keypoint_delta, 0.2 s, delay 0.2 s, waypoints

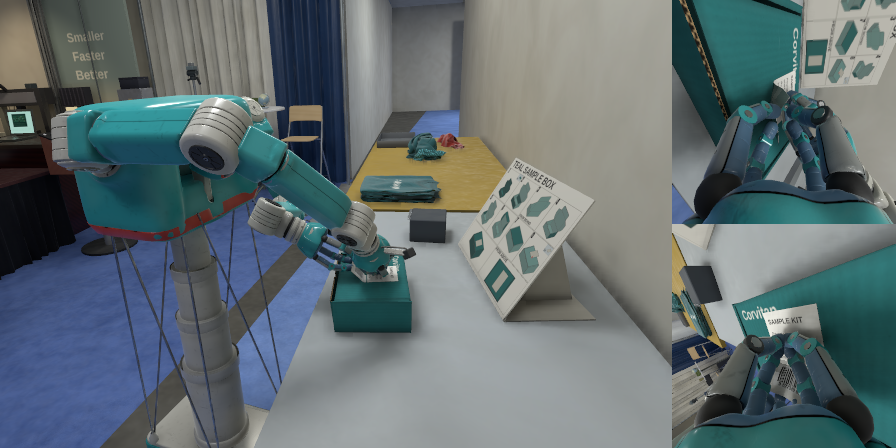R 82 431 888, 29 74 61, -86 49 -18, 0, tips 0 -5 123, 5 0 124, 0 5 124, -5 0 123. L 14 407 902, 87 49 -6, 41 -64 66, 19, tips 0 13 124, 14 0 123, 0 -20 127, -13 0 123. Base. Camera 1319, -2 34 94, 100 5 0

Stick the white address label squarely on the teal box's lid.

R500508501501500499501500499t500526479i462500461m500462462r536500464 L482488503525461538474538458t500529500i528500500m500467489r471500500
